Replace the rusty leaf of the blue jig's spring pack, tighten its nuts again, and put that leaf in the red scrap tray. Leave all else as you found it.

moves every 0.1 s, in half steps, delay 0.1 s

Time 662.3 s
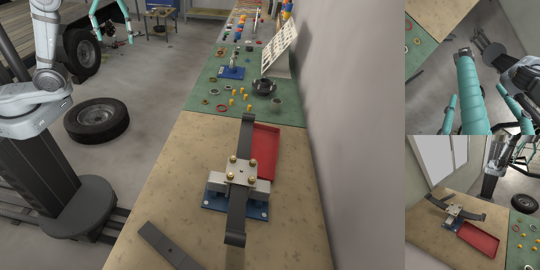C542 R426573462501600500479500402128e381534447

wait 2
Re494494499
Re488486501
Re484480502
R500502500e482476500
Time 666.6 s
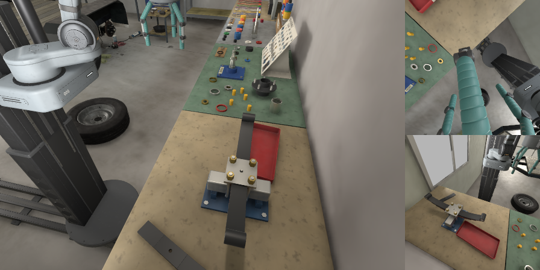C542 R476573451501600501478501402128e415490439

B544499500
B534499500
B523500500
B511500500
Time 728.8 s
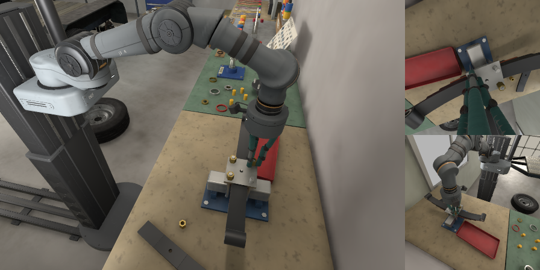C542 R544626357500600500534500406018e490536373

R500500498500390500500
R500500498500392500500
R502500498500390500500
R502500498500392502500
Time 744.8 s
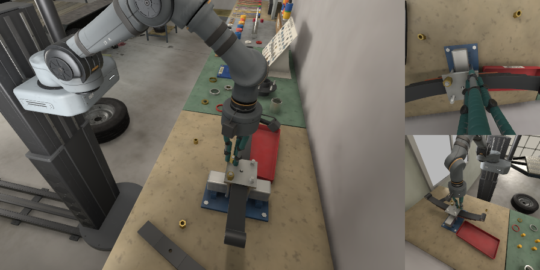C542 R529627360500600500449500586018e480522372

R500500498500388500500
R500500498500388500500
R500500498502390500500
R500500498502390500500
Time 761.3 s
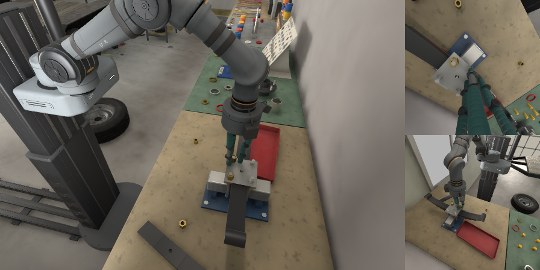C542 R529626360500600500407500537028e479523371

R500500500498610500500
R500500500498610498500
R500500502500606498500
R500500500500594500500
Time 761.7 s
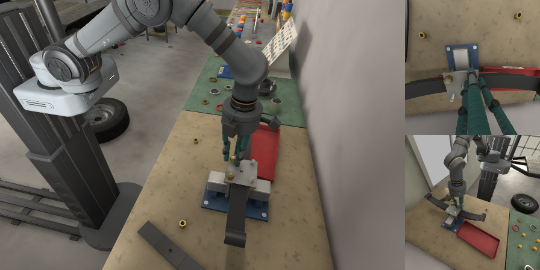C542 R529626360500600500465500594028e480522372

R500500500500576500486
R500500500498548500500
R500500500498522500500
R500500500500506500500
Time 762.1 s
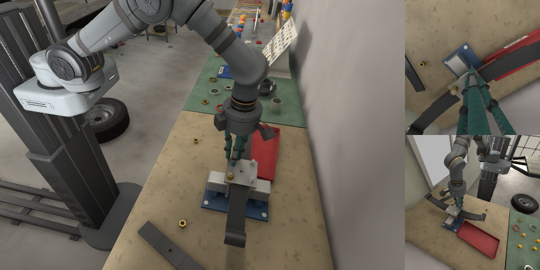C542 R529626360500600500513500599021e480521373

hold
hold
hold
hold
R500498498500464500500e494506493
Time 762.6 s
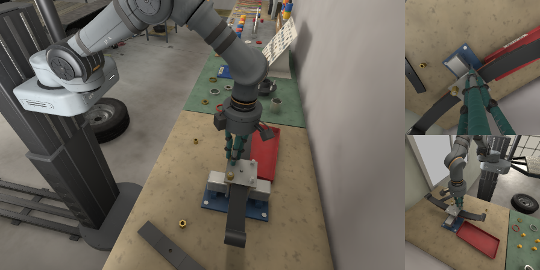C542 R529626360500600500514500599019e480521373

R500498498500428500500
R500498498500406500500
R500498498500396500500
R500498498502390500500
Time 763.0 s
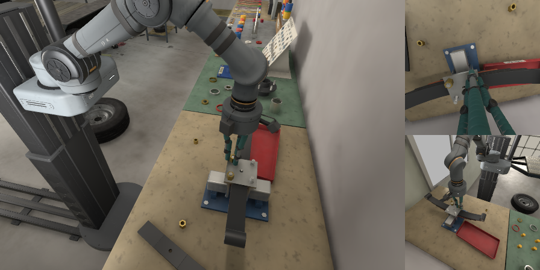C542 R529626360500600500451500587019e479522372

R500498498502388500500
R500498498500390500500
R500498498500390500500
R500498498500390500500
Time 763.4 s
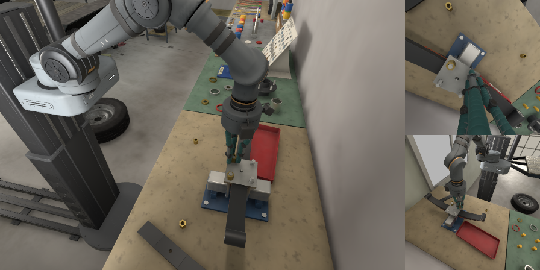C542 R529626360500600500405500532018e479523372

R500498498500390500500
R500498498500390502500
R500498498500390502500
R500498498502390500500e496508493
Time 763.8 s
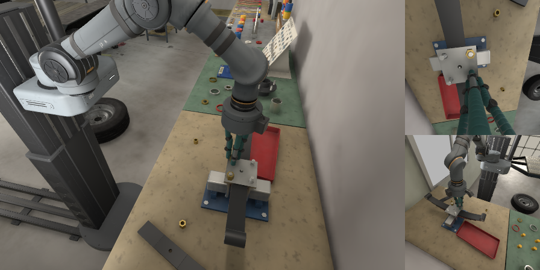C542 R529626360500600500418500442018e479523371

R500498498502390500500
R500498498500388500500
R500498498500390500500
R500498498500390502500
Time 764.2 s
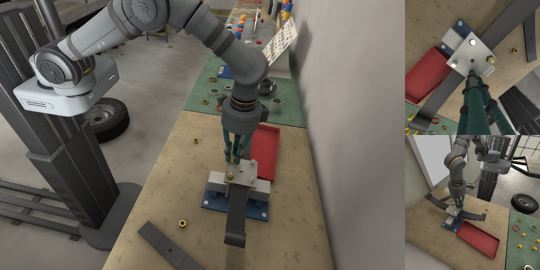C542 R529626360500600500478500402018e478524371

R500498498500390502500
R500498498500390500500
R500498498500390500500
R500498498500390500500
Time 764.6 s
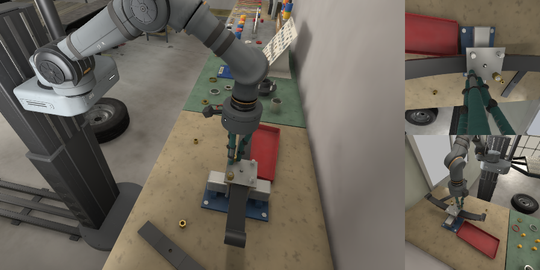C542 R529626360500600500558500418018e478524371

R500498498500390500500
R500498498500390500500e497508497
R500498498500392502500
R500498498500400500500
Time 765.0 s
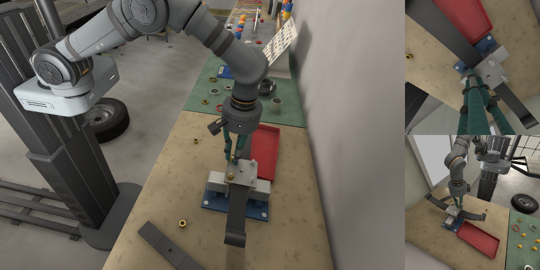C542 R529626360500600500599500487018e477525370

R500498498500416500510
R500498498500454500500
R500500498500496500500
R500500500500536500500
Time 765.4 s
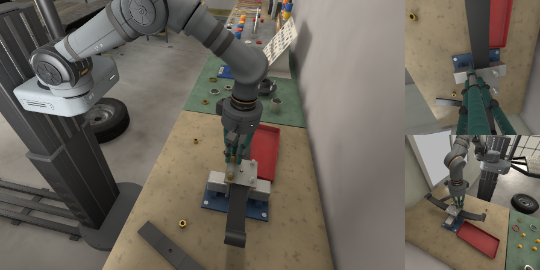C542 R529626360500600500594500535028e477525370

R500500502500564500500
R500500502500588500500
R500500500500602500500
R500500500498608500500
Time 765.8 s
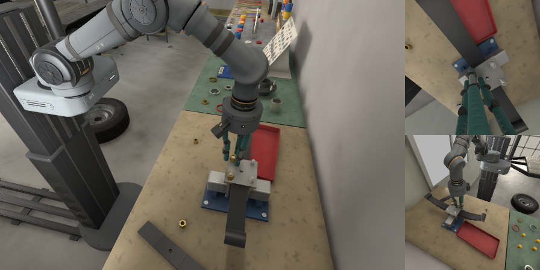C542 R529626360500600500598500482029e478525370

R500500502498610500500
R500500500500610500500e497502497
R500500500500610500500
R500500498500610500500
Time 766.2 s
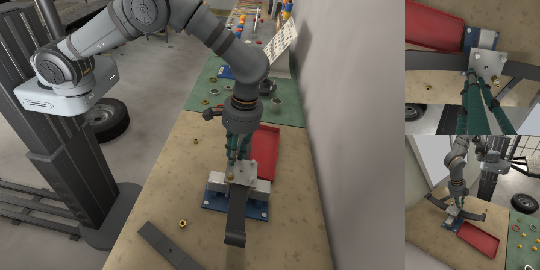C542 R529626360500600500553500415029e478525371

R500500502498610500500
R500500502498610500500
R500500502500610498500
R500500498500610498500
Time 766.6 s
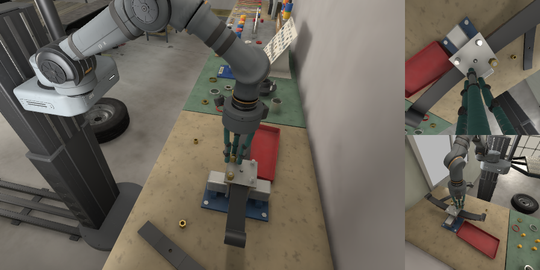C542 R529626360499600500473500404029e479524371

R498500498498610500500
R500500500498610500500e500502500
R500500502500610500500
R500500498500610498500
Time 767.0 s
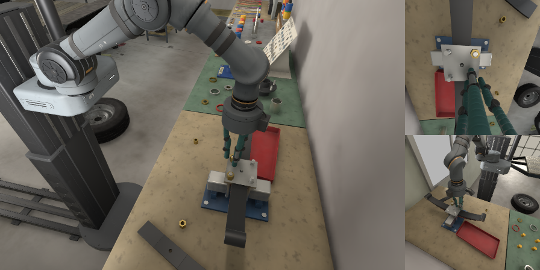C542 R529626360500600500410500456029e479524371

R500500500498610498500
R500500502498610500500
R500500502500610500500
R500500500500610500500
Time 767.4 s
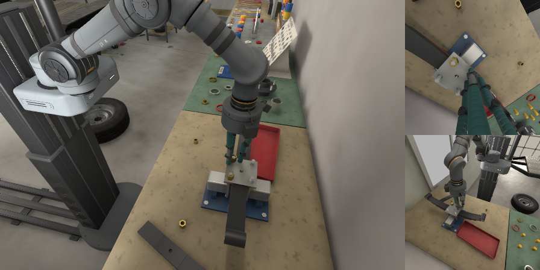C542 R529626360500600500407500537029e479523372

R500500498500610500500
R500500500498610500500
R500500502498608500500
R500500500498596500500e498500500
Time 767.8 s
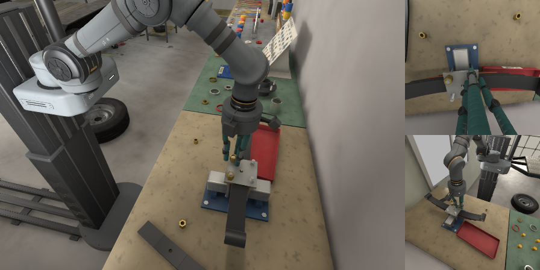C542 R529626360500600500465500594029e480522372

R500500498500576500485
R500500498500548500500
R500500500500522500500
hold
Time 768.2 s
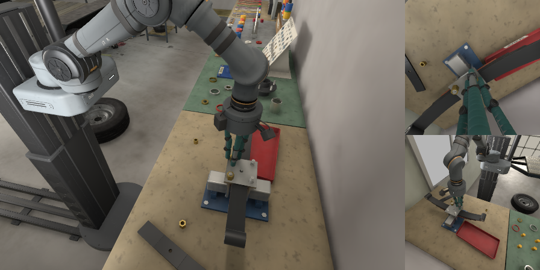C542 R529626360500600500514500599022e480522372

hold
hold
hold
R502500500500500500504
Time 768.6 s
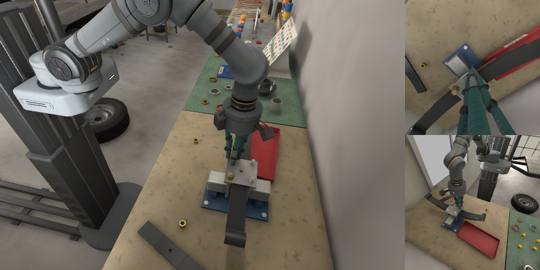C542 R529626360500600500514500599019e480522372

hold
hold
R500500498500472500500
R500498498500442500500
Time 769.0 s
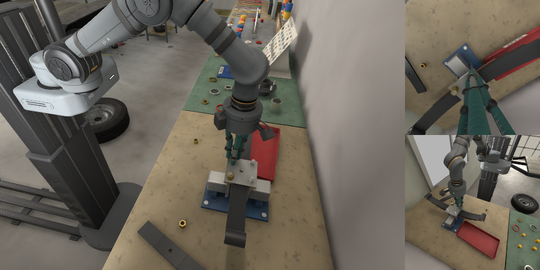C542 R529626360500600500512500599018e480522372

R500498498500416500500
R500498498500400500500
R500498498500392500500
R500498498502390500500
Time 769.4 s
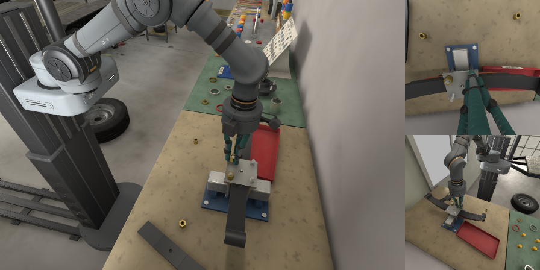C542 R529626360500600500439500579018e479522372

R500498498502390500500
R500498498502392500500
R500498498500390500500
R500498498500390500500e495508495
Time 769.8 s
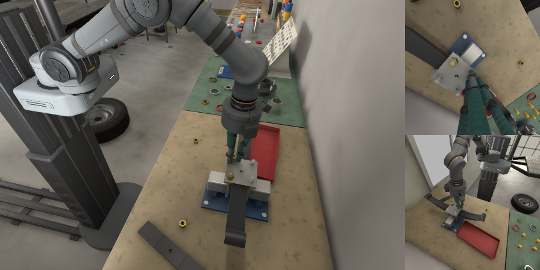C542 R529626360500600500402500518018e479522372

R500498498502390500500
R500498498502390500500
R500498498500390500500
R500498498500390500500
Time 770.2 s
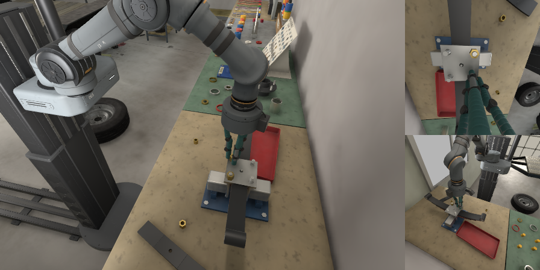C542 R529626360500600500421500439018e478523371

R500498498500390502500
R500498498500390502500
R500498498500390500500
R500498498500390500500
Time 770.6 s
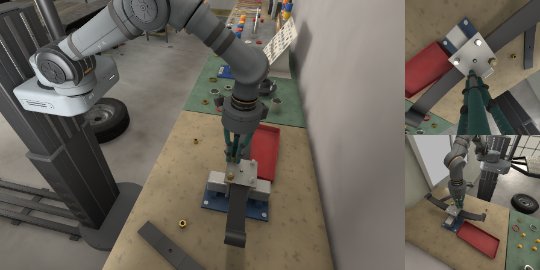C542 R529626360500600500502500400018e478524371

R500498498500390500500
R500498498500390500500
R500498498500390502500e495508497
R500498498500390502500
